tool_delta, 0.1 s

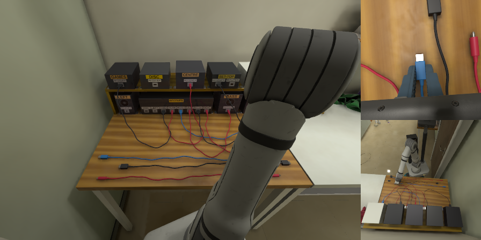R 350 562 402, 37 93 0, 0 0 -100, 15. Base. Head -21 41. Camera 1359, 0 66 76, 100 0 0

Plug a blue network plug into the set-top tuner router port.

R505498487501500497485
